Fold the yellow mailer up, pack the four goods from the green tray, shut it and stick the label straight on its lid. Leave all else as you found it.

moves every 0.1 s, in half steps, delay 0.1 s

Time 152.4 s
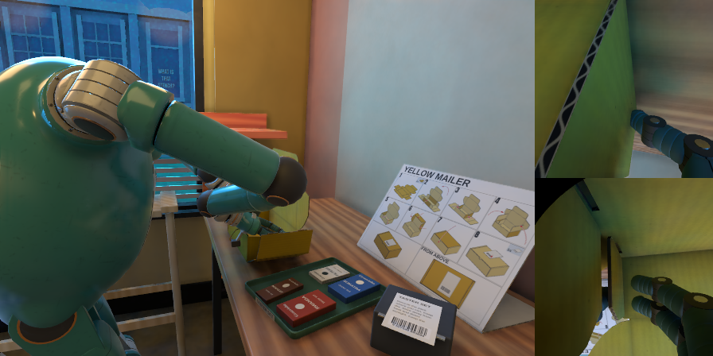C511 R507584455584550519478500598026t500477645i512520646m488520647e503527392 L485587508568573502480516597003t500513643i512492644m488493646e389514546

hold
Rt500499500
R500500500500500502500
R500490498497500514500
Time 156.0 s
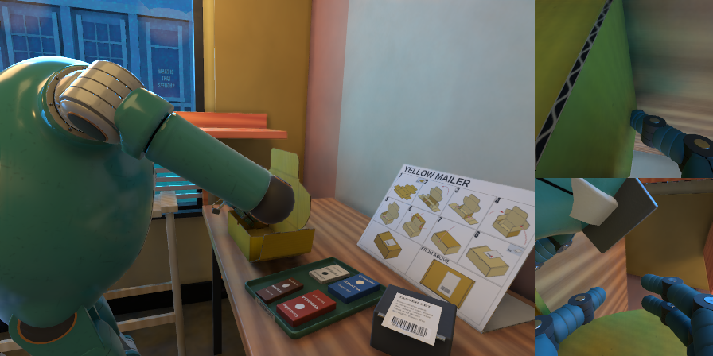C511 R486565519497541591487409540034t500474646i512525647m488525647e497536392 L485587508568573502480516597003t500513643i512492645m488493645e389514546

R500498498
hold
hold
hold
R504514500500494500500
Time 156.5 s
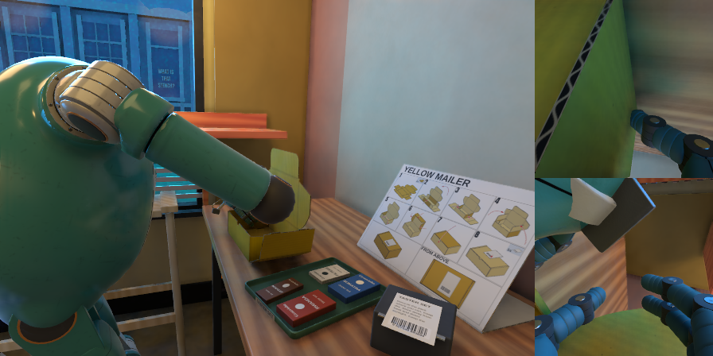C511 R486565518497541591487409540034t500474646i512525647m488525647e498536392 L485587508568573502480516597003t500513643i512492645m488493645e389514546

R508526499500490500500 Lt500481491m500526483
R510530495500492500500
R505526492
R503522492
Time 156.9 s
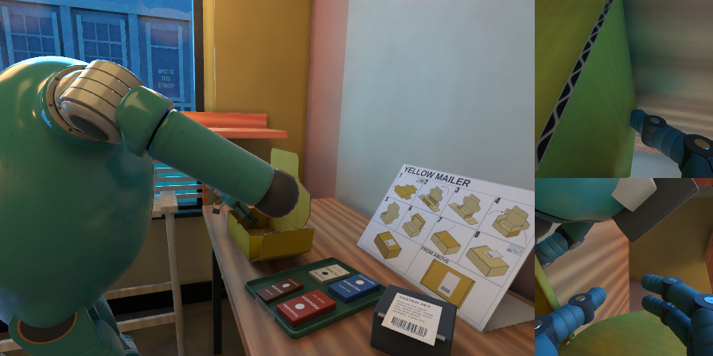C511 R487568518492540591485409539031t500477645i512525647m488525647e500532392 L485587508568573502480515597003t500513643i512492645m488493645e389514546

hold
Rt500492501
Rt500491502
Rt500489502 Lt500485493i500512494m500520488
R502520498t500488502 Lt500495498i500504498m500507496
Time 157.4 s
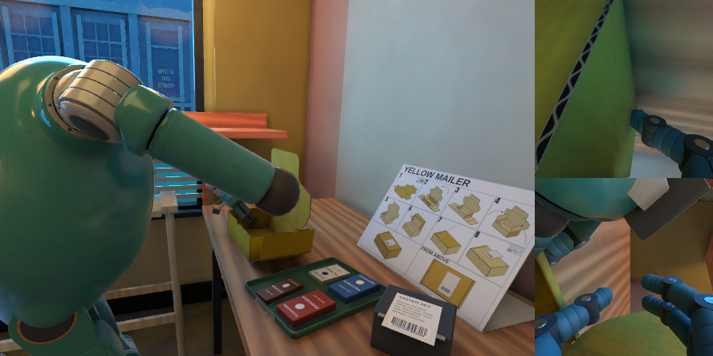C511 R487569517492541591485409540027t500481644i512525647m488525647e500532392 L485587508568573502480515597003t500513643i512492645m488493645e389514546

R502528498t500487502 Lt500501500i500499500m500499500
R502534498t500486502 Lt500502500i500498500m500498500
R502538498t500484502
Rt500483503
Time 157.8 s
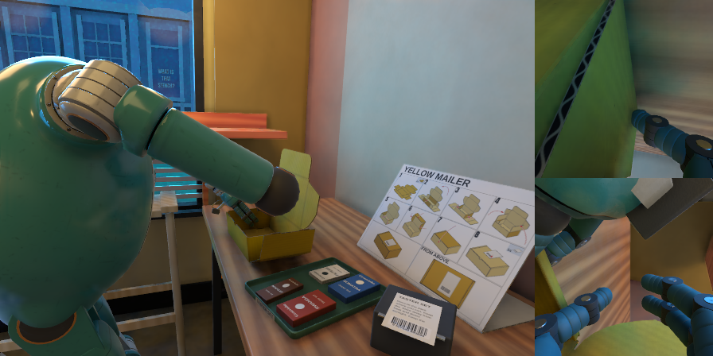C511 R487569517492541591485409540027t500480644i512525647m488525647e500532392 L485587508568573502480516597008t500515643i512490645m488491646e389514546

Rt500481503
R502534498t500480503 Lt500498500
Rt500479503
Rt500478503 Lt500498499
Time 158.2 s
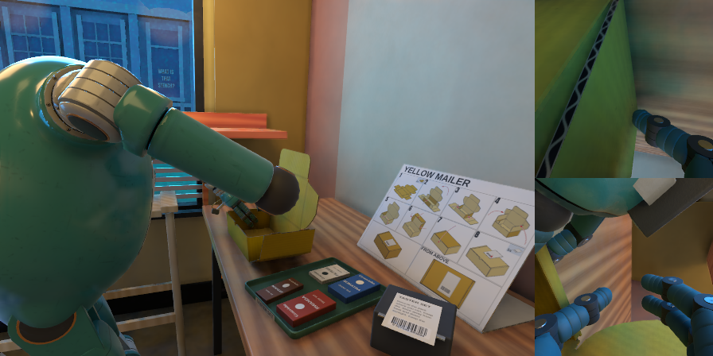C511 R487570517492542590485410540028t500480644i512525647m488525647e500532392 L484587508568573502480516597009t500516644i512490645m488491646e389514546

Rt500477502
Rt500476502 L506498502t500498499
L506496504
Rt500477501
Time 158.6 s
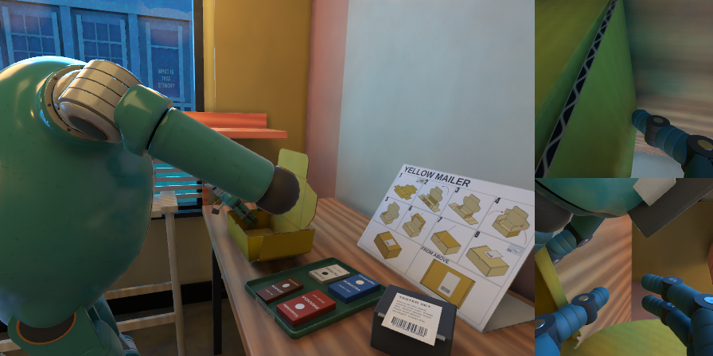C511 R487570518492542590484410540032t500476645i512525647m488525647e500532393 L485587508568573502480516597009t500515643i512489645m488491646e389514546

hold
Rt500478501 Lm500501500
Rt500478501
R504524498t500470499i500508500m500508500 L504500500t500505502i500502502m500503501
R502496502t500468498 L506502498
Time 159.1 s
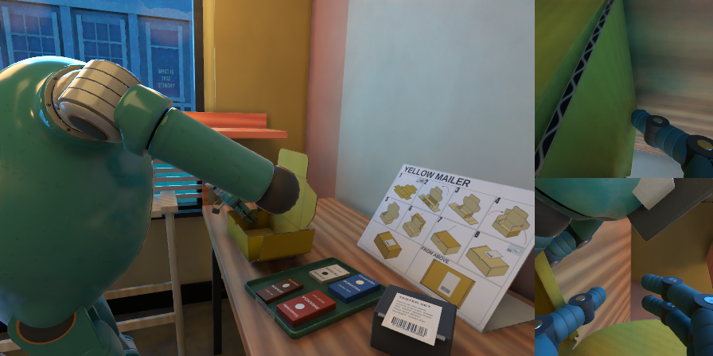C511 R487569518492542590484410540034t500473646i512525647m488525647e500531393 L485587508568573502480516597008t500515643i512489645m488491646e389514546

R507476486t500470498i500507500 Li500503501m500498500
R516464451t500478497 Lt500502501i500505500
R524458422502500500500t500490498 L500500500t500495499i500505498m500506498
R527462404496498498500t500499500e533444410 Lt500483493i500514493m500516494
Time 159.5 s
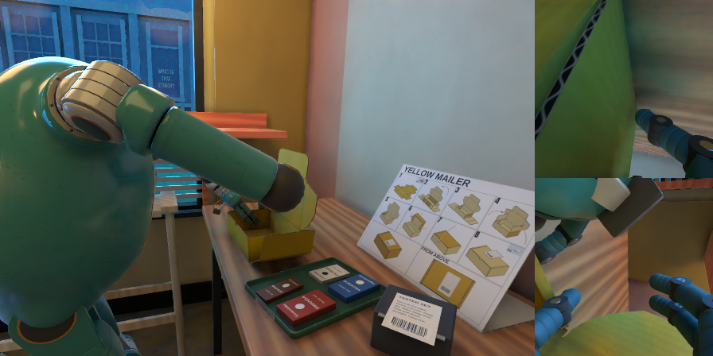C511 R489563512492542590485410541071t500445644i512533647m488533647e504528384 L486587508568573502480516597012t500520645i512491647m488490646e390515546

R528470398486496495500t500515502e534416414 Lt500474487i500519489m500523490
R532482396477496492500t500520502e532396424 Lt500474486i500520488m500521489
R534490396471494492500t500518501 L498504500t500474486i500520489
R534496394467494490500
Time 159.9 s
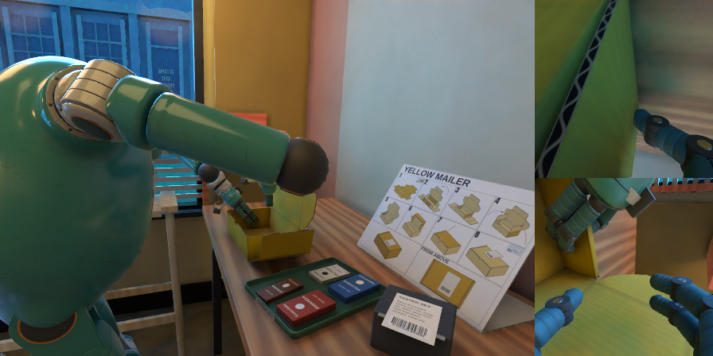C511 R496557490493553585480416551057t500458646i512533647m488533647e511507367 L486587508569573502480516597004t500516644i512495645m488495645e389515546

R534494394465492487500t500505500 Lt500475487
R534496396465492489500 Lm500521489
R534496396465492489500
R534496396465492489500
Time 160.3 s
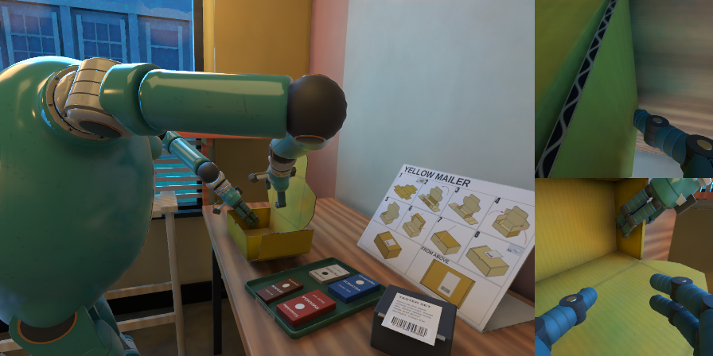C511 R503556470494570571472430566050t500465646i512533647m488533647e511492358 L485587508569573502480516597004t500516644i512495645m488495645e389514546

R534496396465494487500
R534496396465494487500
R536504398471494490500
R538514398480496495500
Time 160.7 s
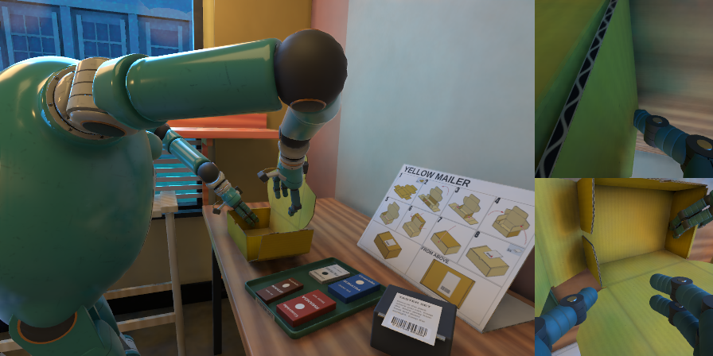C511 R511554444499587549462454580050t500466646i512533647m488533647e505481343 L485587508569573502480516597004t500516644i512495645m488496645e389515546

R540524399486500497500
R540526399492500497500
R535536412496500500500e471492456
R525550436496500500500e484498475
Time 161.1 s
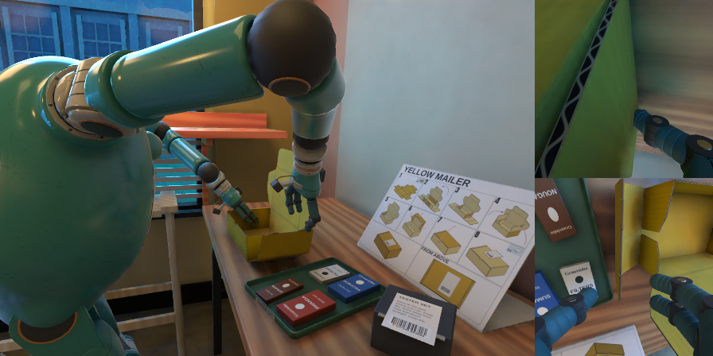C511 R518558425500591542460462583050t500466646i512533647m488533647e500479333 L485587508568573502480516597004t500516644i512495645m488496645e389515546

R515560465 Li500519490m500521488
R507564490
R500552502
R500524502
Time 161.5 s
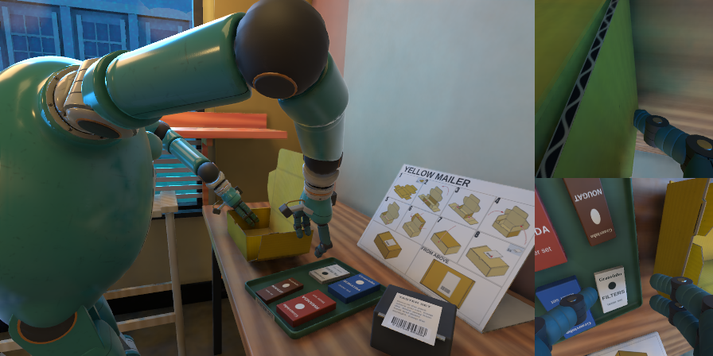C511 R522572416500591540460463584050t500466646i512533647m488533647e499482332 L485587508568573502480516597004t500516644i512495645m488496645e389515546

hold
hold
hold
hold
L498502498
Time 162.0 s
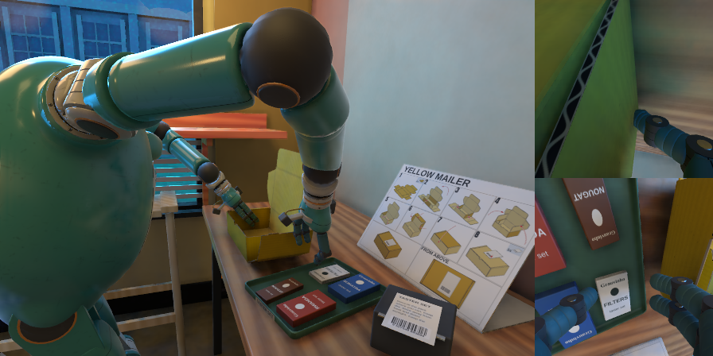C511 R522573416501591540460463584050t500466646i512533647m488533647e499483332 L485587508568573502480516597004t500516644i512495645m488496645e389515546

L496504498m500522487
hold
hold
hold
R484500523502502500500
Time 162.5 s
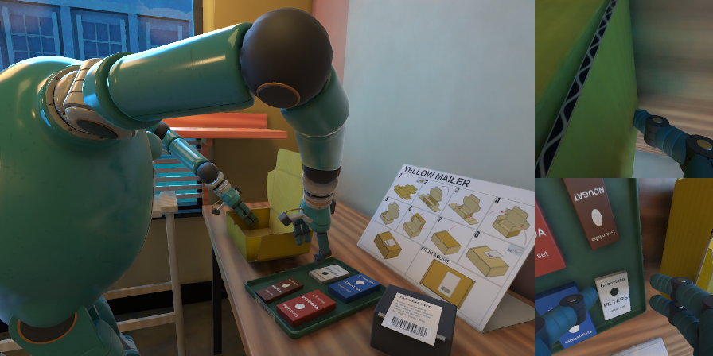C511 R522573416501591540460463584050t500466646i512533647m488533647e499483332 L485587507569573502480516597004t500516644i512495645m488496645e389515546

R469498546504502500500
R466492560508500503500
R471488562514498505500
R477494563521498510500
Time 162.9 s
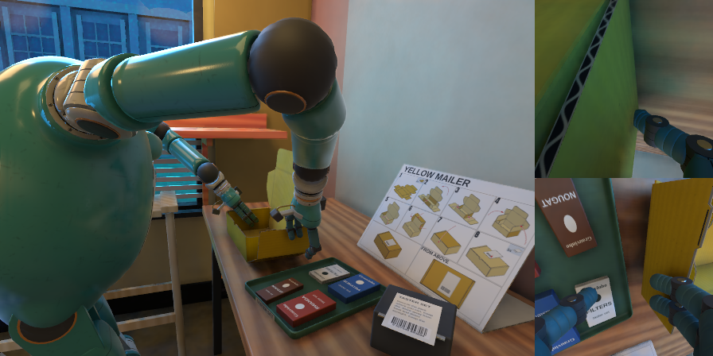C511 R517573424500590543461460583050t500466646i512533647m488533647e502484335 L485587507569573502480516597004t500516644i512495645m488496645e389515546

R478504559527496512500
R476516554531494512500e509530515
R472522552529494510500
R472520554518496505500
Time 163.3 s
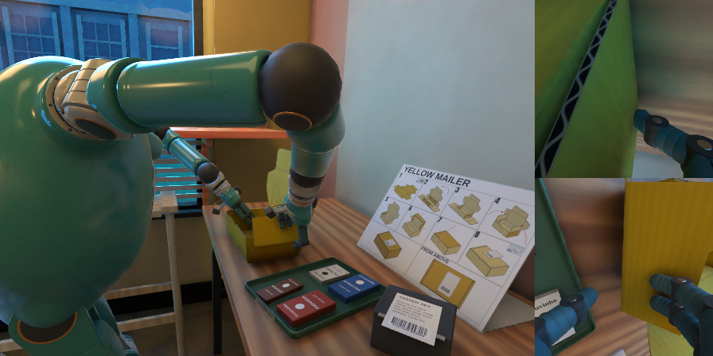C511 R511573437492580559462443573050t500466646i512532646m488533647e504489339 L485587507569573502480516597004t500516644i512495645m488496645e389515546

R472514556502500500500i500501500
R476506550484502495500
R483502543473504490500
R489502535469506486500 Li500518491m500523486
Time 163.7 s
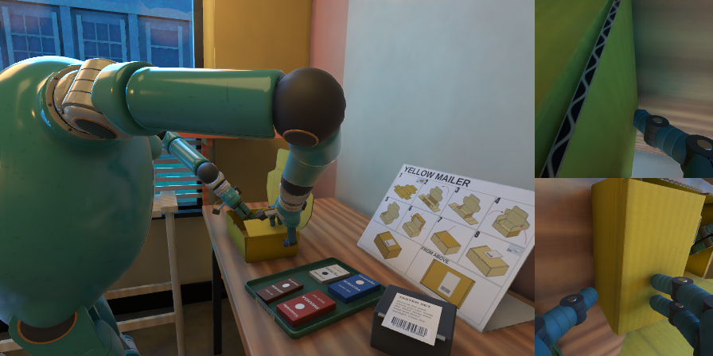C511 R505576449490578561462440571050t500466646i512533646m488533647e508494348 L485587507569573502480516597004t500516644i512495645m488496645e389515546

R494502532471508486500e519492572
R497502520480506493500
hold
hold
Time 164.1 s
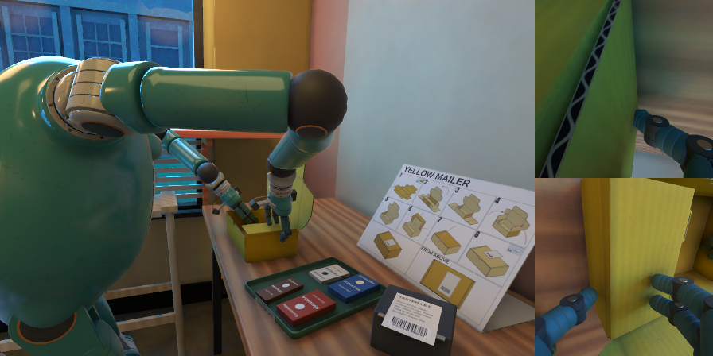C511 R504576455499589545461458582050t500466646i512534646m488533647e511492361 L485587507569573502481516597004t500516644i512495645m488496645e389515546

Ri500499501
R500500500
R498502502496500498500t500505500i500495500m500494499
R490512505482504493500i500494500
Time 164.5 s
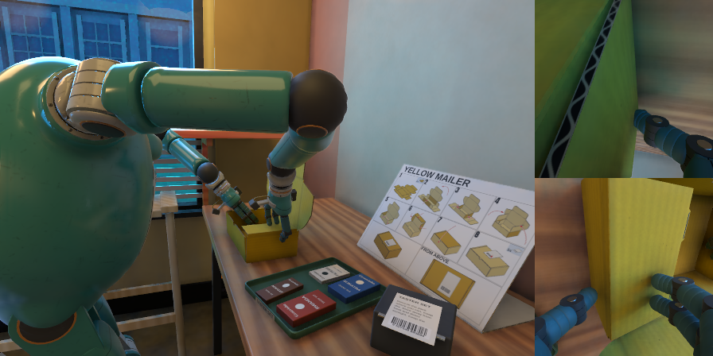C511 R504576455499589545461459582050t500466646i512534647m488533647e512492362 L485587507569573502481516597004t500516644i512495645m488496645e389515546

R483520507471508488500t500505500m500494500
R487522507467508486500t500505500i500500499m500495500
R496524506467508482500t500501500i500501500m500495500
R500526504469508480500m500495500
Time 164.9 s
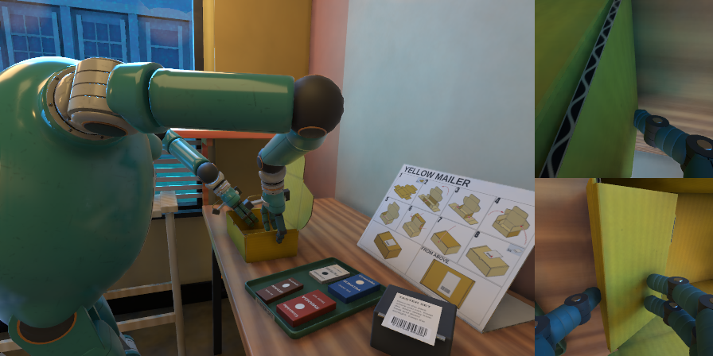C511 R502579455508596529463476590040t500470646i512530647m488526647e513493372 L485587507569573502481516597004t500516644i512495645m488496645e389515546

R500524502476508476500t500504499i500498500m500498500
R500522498486506473500t500507498i500495499m500497499
R498516496496502474500t500507498i500495499m500497499
R498510498501500484500t500506499i500495499m500496499
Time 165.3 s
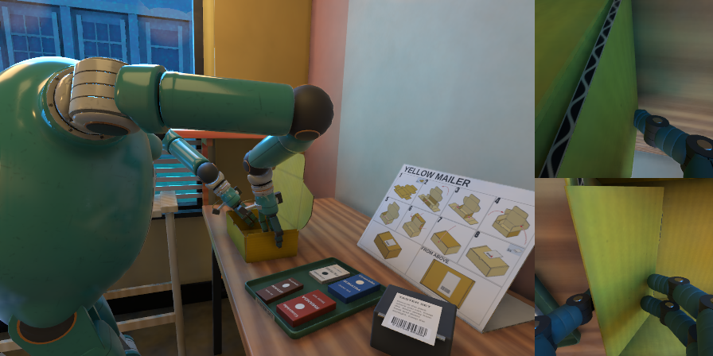C511 R502584455525596511465498594036t500473645i512529646m488523646e512495386 L485587507569573502481516597004t500516644i512495645m488496645e389515546

Rt500505499i500496499m500495499
Rt500506499i500495500m500495499
Rt500507499m500494499
Rt500508498i500495499 Lt500475488i500517491m500524485
